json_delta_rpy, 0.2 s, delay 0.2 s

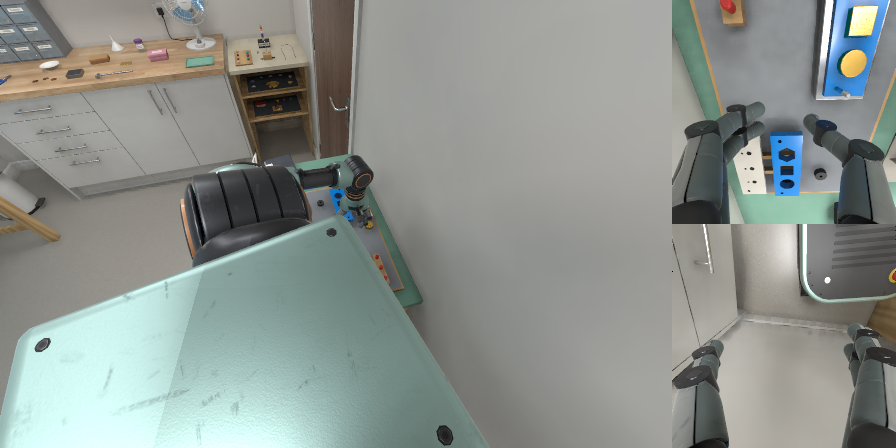R 186 -267 627, 3 -4 -100, 2 100 -3, 126, tips 0 -75 146, 12 74 147, -12 74 147. L 361 519 959, 0 0 -100, -96 27 0, 40, tips 0 29 145, 12 -28 147, -12 -28 146. Base. Head 65 54. Camera 86 65 1682, 25 53 -81, 90 -43 0

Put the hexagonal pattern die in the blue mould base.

{"right": {"position": {"x": 0.0, "y": 0.3, "z": -0.1}}, "left": {"position": {"x": -0.3, "y": 0.3, "z": -0.1}, "grip": 0.33}, "base": {"forward": 22.7, "left": -4.0, "turn_left": 2.0}}
